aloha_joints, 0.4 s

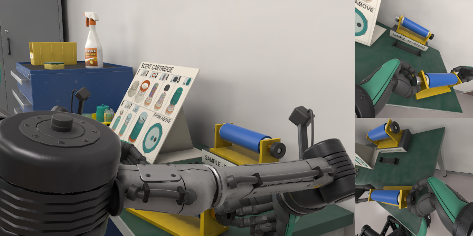R joints 22 76 -12 77 125 -80 18, 463 -408 57, -33 85 -40, 81 4 -58, 30, tips 14 23 124, 23 68 125, 7 69 125, -10 41 57, -22 41 52. L joints 59 27 -74 117 16 -50 120, 454 -157 58, -4 -87 -50, -98 -5 17, 24, tips 15 -26 124, 22 -64 126, 3 -64 125, -12 -58 122, -27 -60 109. Torso joints 150. Base. Camera 5 -769 342, 67 72 -20, 73 -68 0
[1.033, 0.479, -1.288, 2.047, 0.285, -0.873, 2.087, 0.24, 0.015, -0.026, 0.124, 0.022, -0.064, 0.126, 0.003, -0.064, 0.125, -0.012, -0.058, 0.122, -0.027, -0.060, 0.109, 0.387, 1.323, -0.209, 1.343, 2.186, -1.390, 0.307, 0.31, 0.014, 0.023, 0.124, 0.023, 0.068, 0.125, 0.007, 0.069, 0.125, -0.010, 0.041, 0.057, -0.022, 0.041, 0.052, 0.150, 0.000, 0.000, 0.000]

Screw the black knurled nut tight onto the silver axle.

[1.034, 0.480, -1.288, 2.045, 0.286, -0.868, 2.084, 0.09, 0.016, -0.054, 0.115, 0.020, -0.045, 0.119, 0.004, -0.055, 0.122, -0.012, -0.058, 0.122, -0.027, -0.060, 0.109, 0.855, 1.121, -0.470, 1.090, 1.894, -1.799, 0.612, 0.16, 0.019, 0.054, 0.114, 0.021, 0.053, 0.120, 0.006, 0.054, 0.120, -0.010, 0.042, 0.056, -0.022, 0.042, 0.051, 0.150, 0.000, 0.000, 0.000]
